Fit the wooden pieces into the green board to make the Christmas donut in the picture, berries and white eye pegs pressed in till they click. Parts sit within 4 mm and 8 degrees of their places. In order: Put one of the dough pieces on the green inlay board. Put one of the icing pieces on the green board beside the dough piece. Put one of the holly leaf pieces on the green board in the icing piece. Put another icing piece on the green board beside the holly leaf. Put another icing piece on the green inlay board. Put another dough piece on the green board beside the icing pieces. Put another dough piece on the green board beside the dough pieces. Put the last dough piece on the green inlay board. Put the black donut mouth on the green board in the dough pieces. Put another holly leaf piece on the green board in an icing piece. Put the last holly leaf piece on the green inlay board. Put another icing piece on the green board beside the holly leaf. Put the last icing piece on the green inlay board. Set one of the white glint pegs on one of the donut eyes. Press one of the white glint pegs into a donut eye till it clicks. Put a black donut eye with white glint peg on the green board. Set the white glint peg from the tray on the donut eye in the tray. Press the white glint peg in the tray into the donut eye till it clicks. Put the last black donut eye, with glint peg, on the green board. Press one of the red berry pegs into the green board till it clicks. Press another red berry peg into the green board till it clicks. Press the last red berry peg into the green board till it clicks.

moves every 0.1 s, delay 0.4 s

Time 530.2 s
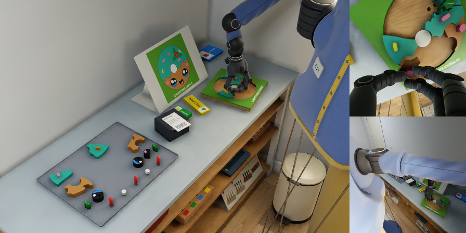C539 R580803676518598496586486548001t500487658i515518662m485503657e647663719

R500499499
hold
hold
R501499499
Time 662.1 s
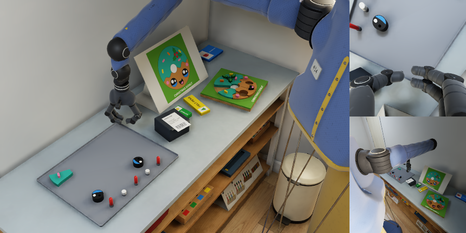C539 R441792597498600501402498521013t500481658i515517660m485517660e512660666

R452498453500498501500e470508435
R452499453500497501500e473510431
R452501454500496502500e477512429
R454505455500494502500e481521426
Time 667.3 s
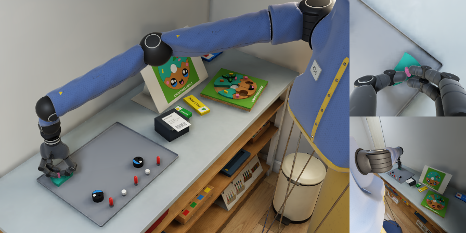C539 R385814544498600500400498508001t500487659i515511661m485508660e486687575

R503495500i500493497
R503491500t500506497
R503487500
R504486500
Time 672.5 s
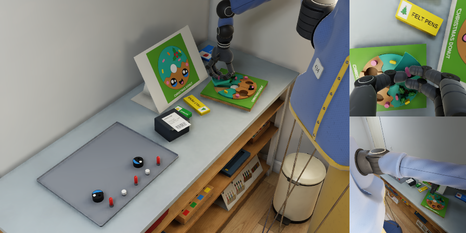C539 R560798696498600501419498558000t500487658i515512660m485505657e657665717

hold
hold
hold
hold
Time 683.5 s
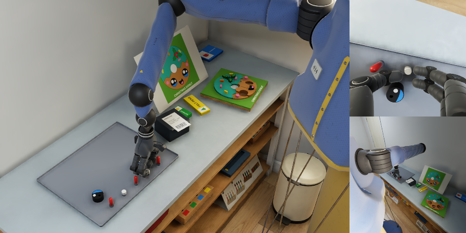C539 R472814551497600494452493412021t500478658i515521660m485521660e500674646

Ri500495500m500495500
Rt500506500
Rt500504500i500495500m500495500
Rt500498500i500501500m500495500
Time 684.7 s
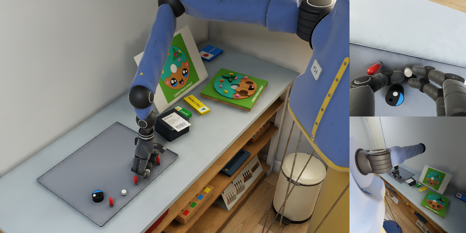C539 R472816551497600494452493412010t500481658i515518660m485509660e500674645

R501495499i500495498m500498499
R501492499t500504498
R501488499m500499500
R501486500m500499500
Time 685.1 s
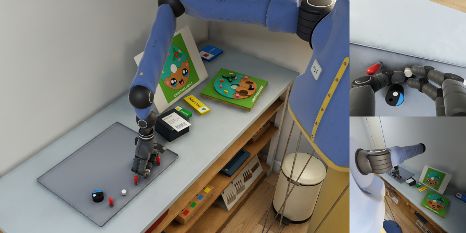C539 R472816551497600494452493412006t500484658i515517660m485508659e500674645

R501486500
R501487500
R501492499
R501496499
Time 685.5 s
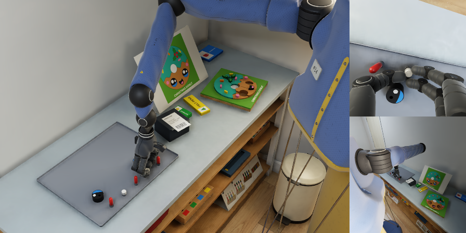C539 R472812551497600494452493412005t500484658i515517660m485507658e500673647

hold
hold
R500491501
R498483505
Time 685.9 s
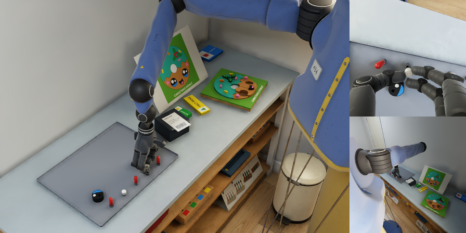C539 R472808551497600494452493412005t500484658i515517660m485506658e501671647

R492481515e506487512
R485484525500501500500
R481491531
R483499530500501500500
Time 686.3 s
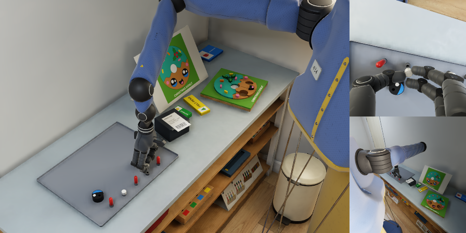C539 R472805552497600494452493412005t500484658i515517660m485506658e501669649

R487504522
R492506513
R498504505
R500501501
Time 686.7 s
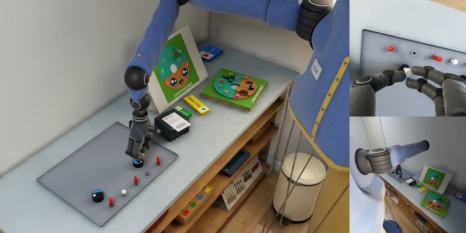C539 R465802564497600493451493413005t500484658i515517660m485506658e506666657

hold
hold
hold
hold
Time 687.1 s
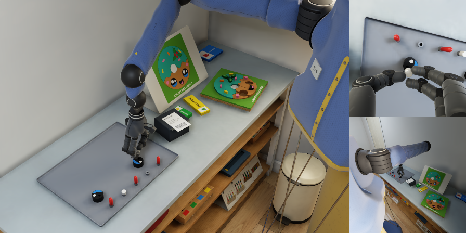C539 R462804567497600493451493413005t500484658i515517660m485506658e507667658

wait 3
Ri500493497m500499500
hold
hold
R502504499501501500500
R502509499501502500500
R501511500500502500500e499506498
R501508500500502501500e499504498
R501505499
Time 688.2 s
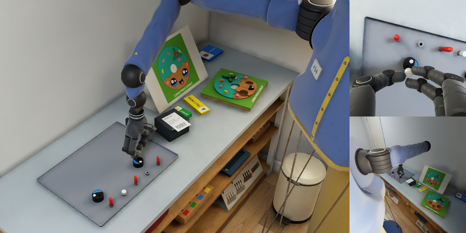C539 R462804567497600494451493413004t500484658i515517660m485505658e506668658

R502503499
R501503499
R501502499
R501501499
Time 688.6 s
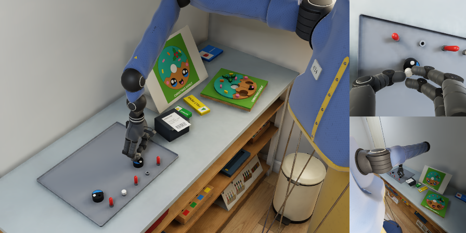C539 R462809567496600494449493414004t500484658i515517660m485505658e506669656

hold
hold
hold
R501498500t500503499i500494497
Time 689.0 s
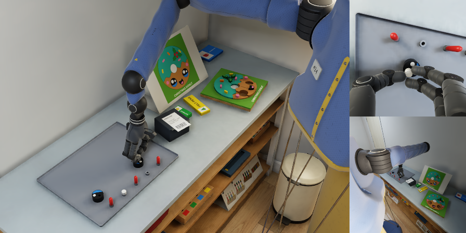C539 R462810567496600494449493414004t500484658i515517660m485505658e506670656

R501496500t500503500i500495498m500501501
Rt500502500
Ri500496499
Rt500500499i500499499
Rt500499499i500501499m500500499
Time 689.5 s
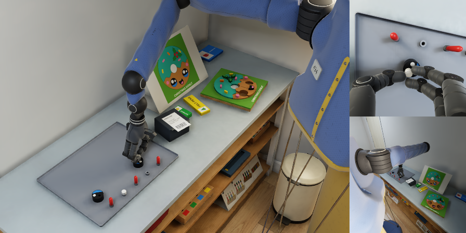C539 R462810567496600494449493414004t500484658i515517660m485505658e506670656

Rt500498499i500502499m500502499
Rt500496500i500503500m500503500
Rt500495500i500505500m500505500
Rt500497500i500503500m500508500
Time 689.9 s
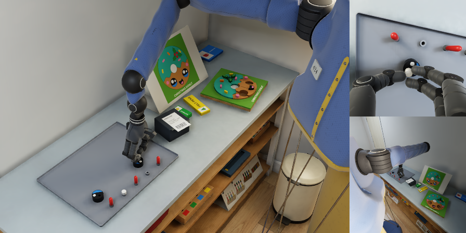C539 R462810567496600494449493414005t500484658i515517661m485506659e506670657

Rt500499500i500499500m500509501
Rm500508502
hold
R501498499m500503501
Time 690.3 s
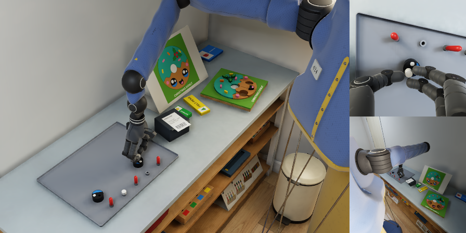C539 R462810567496600494449493414013t500480658i515521660m485509658e506670656

R501494499
R501489499
R501486499
R501487499
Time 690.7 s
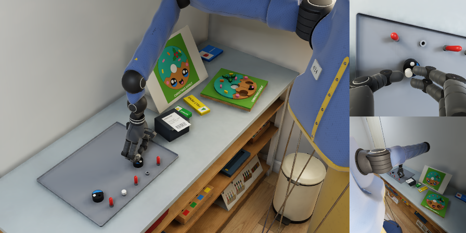C539 R462810567496600494449493414017t500479658i515519660m485518660e506670656

R501491500
R501496500
hold
hold
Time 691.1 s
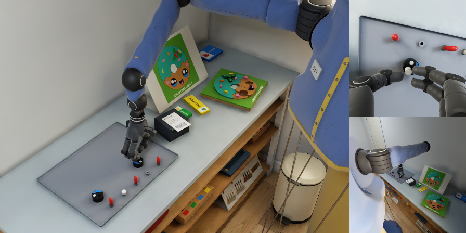C539 R462806567496600494449493414017t500479658i515519660m485519660e506668658

R500500493499500500500t500501500i500499500m500499500
R499501487498500501500t500504499i500497499m500497499
R499503487498500501500t500501500i500499500m500499500
R500504490t500504499i500497499m500497499
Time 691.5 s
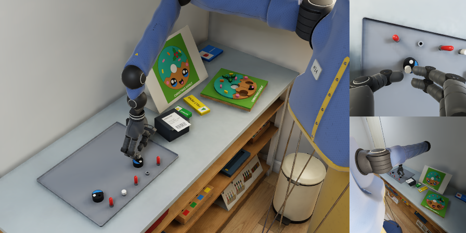C539 R462805567496600494449493414017t500479658i515519660m485519660e507667658

R501506494499500501500t500500501i500499500m500499500e498504496
R501507498t500503499i500497499m500498499
R502506500t500499502i500500501m500501501
R503508500t500498502m500501501
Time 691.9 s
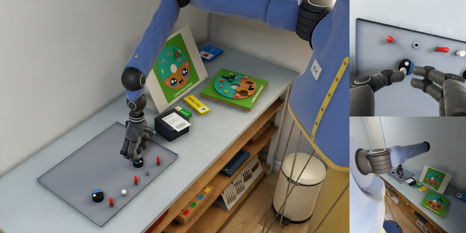C539 R461806563496600492449491415013t500482658i515517660m485517659e505669656

R502509500t500496504i500501501
R501510500t500495504i500501500
R501508500t500494505
hold
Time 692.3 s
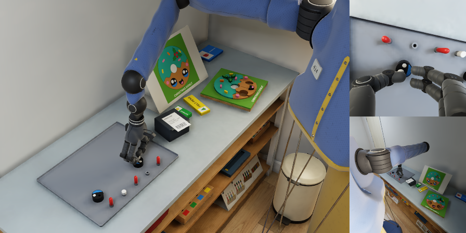C539 R461809562495600492449490415009t500485656i515516660m485516659e505670655

Rt500493507
Rt500492507
Rt500492508
R502502500t500491508
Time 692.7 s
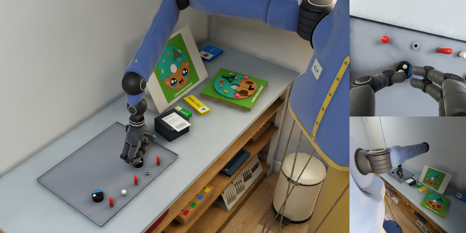C539 R461810563495600492449490415010t500485655i515517660m485517660e505671655

R502498500t500491509
R502493500t500491508
R502488500500500500500t500488507i500504500m500504500
R503488504501499499500t500489504
R503490507503499498500t500498498i500503500m500503500
R503494510504499498500t500504495e497493496
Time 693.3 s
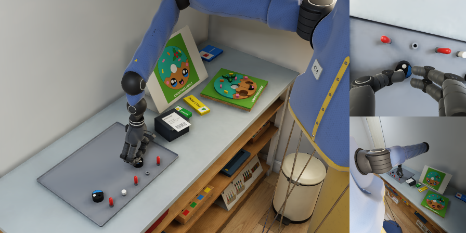C539 R461809562495600492449490415013t500482659i515517660m485517660e505670655

R502496509504498498500t500506495
hold
R501499502t500503498
R501499500
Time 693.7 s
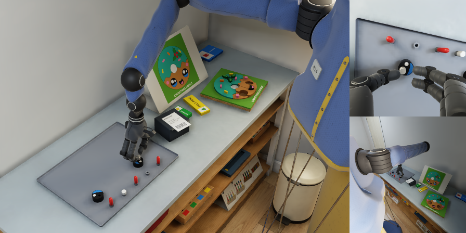C539 R462805565497600494449493414026t500472663i515520660m485520660e505667655

hold
hold
hold
hold
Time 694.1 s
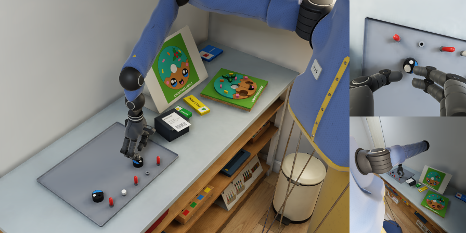C539 R462805567498600497451497413020t500478659i515520660m485520660e505666655

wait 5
R501503499500499500500
R500509500501498500500
R500511500501497500500
R500510500
R501508500
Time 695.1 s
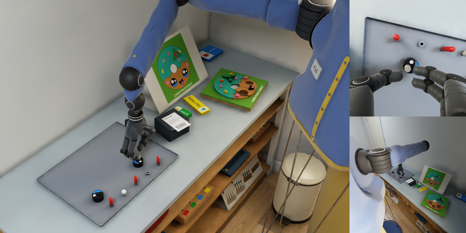C539 R462806567498600497451497413020t500478658i515520660m485520660e504667654

R501506500
hold
R502500499
Rt500503500i500496500m500496500
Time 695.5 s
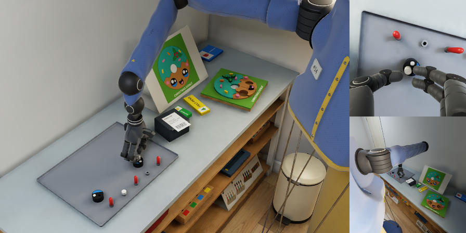C539 R462811567499600498453498412020t500478658i515520660m485520660e504669653

R501499499500499500500t500504500i500495500m500495500
Rt500504500i500495500m500495500
Rt500504500i500495500m500495500
Ri500499500m500495500
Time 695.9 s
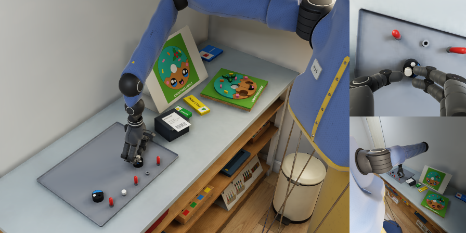C539 R462812567499600498453497412019t500479658i515520660m485520660e504670653

Rt500498500m500495500
Ri500500499m500495500
Ri500500499m500495500
Rt500502499i500498499m500500499
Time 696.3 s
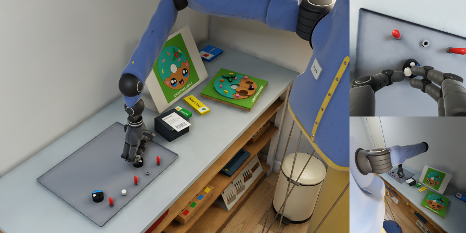C539 R462812567499600498454497411010t500483659i515516661m485514660e503670652

Rt500506498i500496498m500499498
Rt500509496i500493497m500497497
hold
Rt500507497i500492497
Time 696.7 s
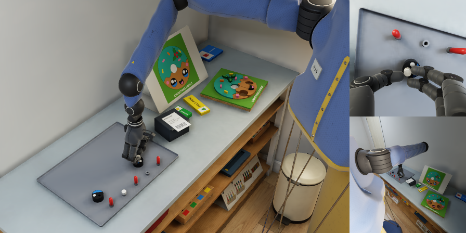C539 R462812567499600498454497411009t500481658i515516660m485509660e503670652

R501495499m500498500
R501492499
R501488499t500507497i500490496m500498500
R502486500
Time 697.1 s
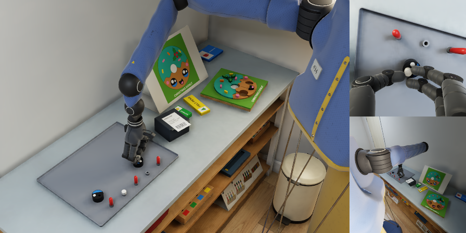C539 R462812567499600498454497411005t500483658i515516660m485506657e504670653

R502485500e501491503
R501487499
R500491499t500507496i500489495m500499500
hold
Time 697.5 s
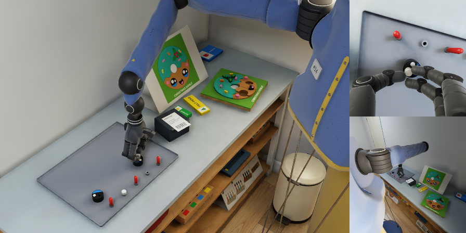C539 R462808567499600498454497411004t500484659i515517661m485504657e504668654

hold
hold
hold
R502490500
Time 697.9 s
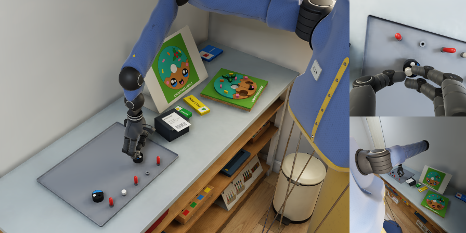C539 R462805567499600498454497411003t500484659i515516662m485503657e504666654

R504482501
R508474506
R515470511500499500500
R524469521500495500500e520485530
R534473530500488500500e527486536
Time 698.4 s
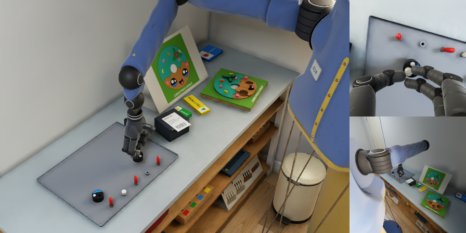C539 R462801568499600498454497411003t500484659i515516662m485503657e505664655

R541480537499480499500e535488544
R546486541499475499500
R548491544500475499500i500488494
R549496544500477499500
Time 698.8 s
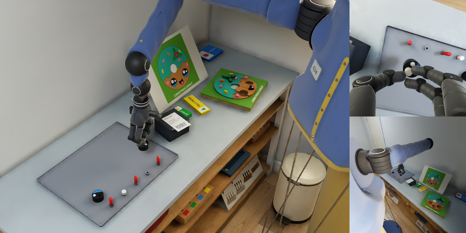C539 R471790576498600497462497408003t500484659i515516662m485503657e513658667

R550498544500477499500e552502545
R550498544500478499500
R549498543500479499500
R549500544500479499500
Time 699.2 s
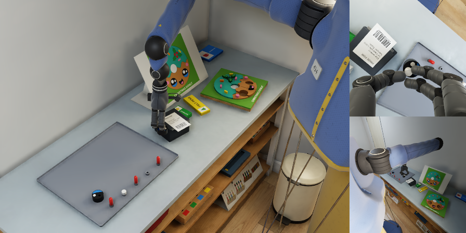C539 R491786594500600496496496400003t500484659i515516662m485503657e532657687

R549499545500479499500
R549499544500479499500
R549499543500479499500
R547499542500480499500e575513523
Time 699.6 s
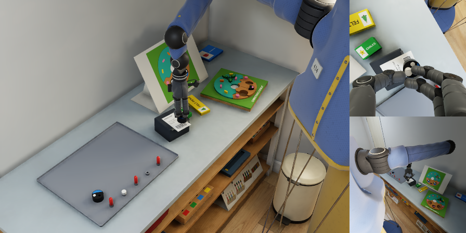C539 R511786613501600495527495404003t500484659i515516662m485503657e557659704

R547498542501480499500e577515519
R546498541501480499500e579517515
R546498541500480499500e579513509
R547500542500480499500e582510505
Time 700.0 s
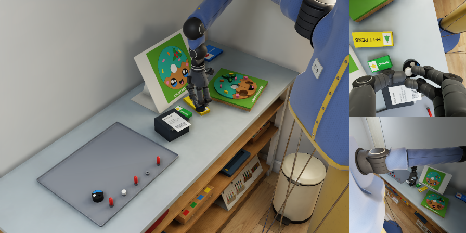C539 R532786632504600495555494417003t500484659i515516662m485503657e588664716

R548500543501479499500e580508500
R548500543501478499500e580505496
R548502543501476499500e577501492
R548506543501473499500e573500488
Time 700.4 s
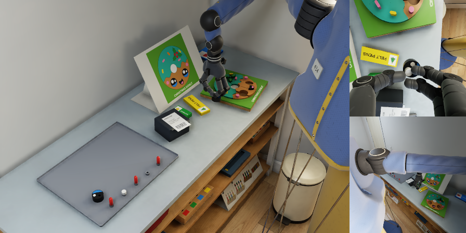C539 R551786649506600496576493436003t500484659i515516662m485503657e622670721

R544511540501476499500e563497487
R538515535501482499500e551497487
R530520527501489499500e533489492
R520523518e509477499
